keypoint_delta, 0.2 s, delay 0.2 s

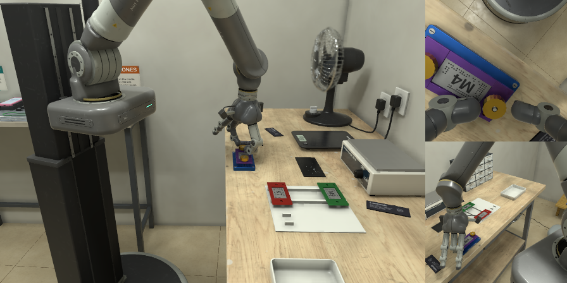R 97 425 993, -5 100 8, -51 -9 85, 32, tips 0 -29 158, 30 125 157, 0 26 160, -30 125 157. Camera 459, 0 38 93, 100 1 0

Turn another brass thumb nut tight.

R505501506502499520475500454t500505500i500501500m500495500r500500501
